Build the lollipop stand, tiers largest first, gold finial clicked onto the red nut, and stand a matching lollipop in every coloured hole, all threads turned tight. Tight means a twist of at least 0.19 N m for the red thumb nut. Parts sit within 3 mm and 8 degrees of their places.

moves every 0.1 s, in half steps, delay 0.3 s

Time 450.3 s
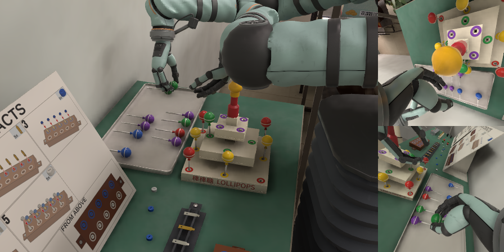C532 R493619490542590509452530417018t513523604i520553605m506554605e553576522 L508607459412546486473428436031t512483604i520439605m506439605e525553383

R527456420492490474500 L520498505487520529500
R523462434495492478500 L517498506487518529500
R516476459496496485500t500511497i499497499m499492497 L509498509488518527500
R507488484t500509498i499498500m499493498 L497498507489516524500
L494498504493510515500
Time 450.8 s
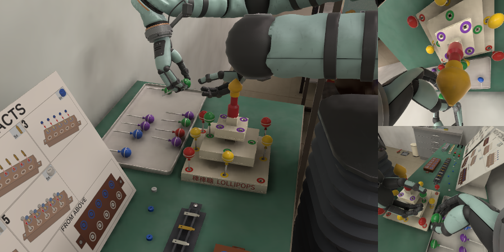C532 R500608469561579508468535412018t513523604i521554605m506554605e546571515 L511606462402521498483416448031t512483604i520439605m506439605e527552388

L498498499498504505500
Ri500497499
hold
hold
L490496498503502499500
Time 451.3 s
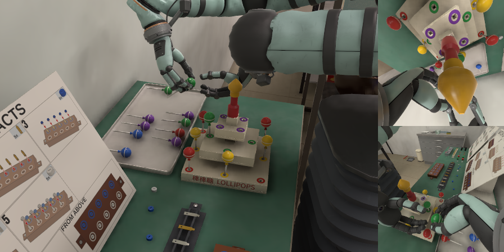C532 R502605464566574508471535411018t513523604i520554606m505554605e543569512 L511606464400504509493410457031t512483604i520439605m506439605e528552391

R503498499 L477496498504504495500
L472498498504504495500
L477498498t500498500m500501500
L486498498t500495500i500506500m500506500
L494498499i500510500m500509500
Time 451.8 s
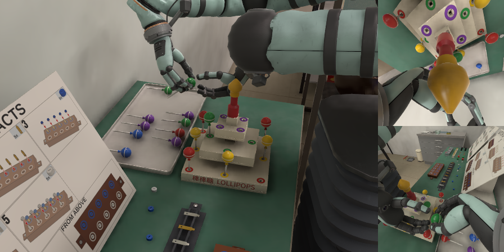C532 R502605464566575508471535411018t513522604i520554605m505554605e544569512 L509606464401505510491411455031t512483604i520439605m506439605e527552389

Lt500496500m500504500
Lt500496500i500504500m500504500
Lt501498500i500499500m500501500
Rt500508498i499498500m500494498 Lt501493498i500501499m499503499
Rt500503499i500499500m500498499 Lt501489497i499503499m499504498
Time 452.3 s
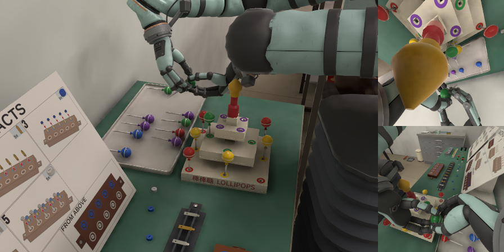C532 R502605464566575508471535411018t513522604i520554605m505554605e544569512 L505606464401506511490411455021t512479604i520446605m506445605e526551388

Rt500499500i500500499m500501500 Lt501492498
Rt500499500i500501500m500501500 Lt500492498i499504499m500505498
R501494498502502501500t500499500i500502500m500502500
R491484496t500498500i500503500m500502500 Lm500505499
R478470495t500496500i500505500m500505500
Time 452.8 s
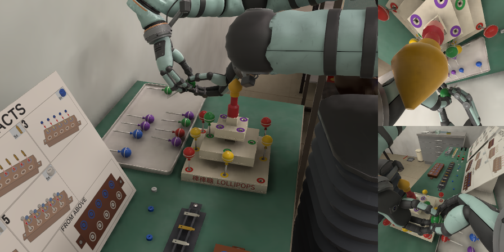C532 R502605464566575508471535411020t512521604i520554605m505554605e544569512 L504606464401506511490412455018t513477604i519446605m505446605e526551388

R473476516502500505500i500505500m500505500
R474496543503502512500i500504500m500504500 L503494497
R478518569504506520500 L512474499503494493500
R483534587505506524500 L520448500505488485500
R488540595506506527500 L520432500506484476500
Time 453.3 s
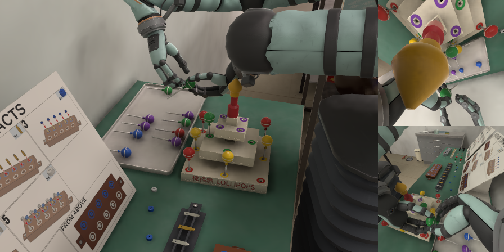C532 R497601465565576508470535411029t512518605i520559605m505560605e541566511 L504606464401506511490412455018t513477604i519446605m505446605e526551388

R490542594507508527500 L513426499508478473500t500490498i500505499m500506498
R489542594507508527500 L521434496510476472500t500488497i500506498m500507497
R487544593506506527500e537532525 L537444490511478470500
R489546592506506527500 L550460485509478469500t501487496i499507498m500508497e501464503
R489546592507506527500 L560478483509478471500i499506499
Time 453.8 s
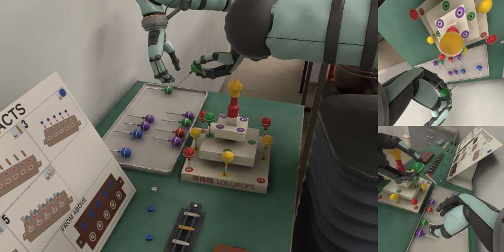C532 R491613492545589508456531416032t512517605i520561605m505561605e552572524 L509592464403525497480417447018t512477604i520447605m505446605e525541388

R490546590507508527500 L564496485509478471500
R491548588507508527500 L561510486509476469500
R491552573506506525500 L550530487509476469500
R494554552506504520500 L536548488509478469500
R497536527503502512500 L521558492509478469500
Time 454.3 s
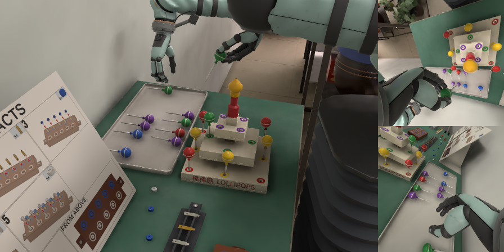C532 R487625516525596511445523420032t512517605i520561605m505561605e560578529 L522586460415550483471429436017t512477604i520447605m506446605e526535388

R499510506 L509562495509478471500
L503560497507482475500
L502554496507486479500
L502534496506490487500
L501510498
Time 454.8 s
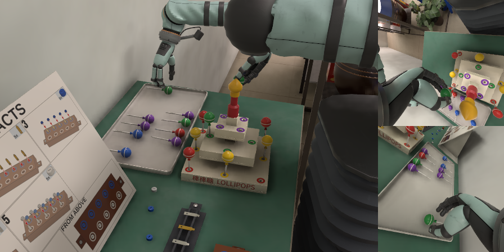C532 R485636529511599513439517423032t512517605i520561605m505561605e564582529 L531601458438573472467444424017t512477604i520447605m506446605e525544386

hold
hold
hold
hold
hold
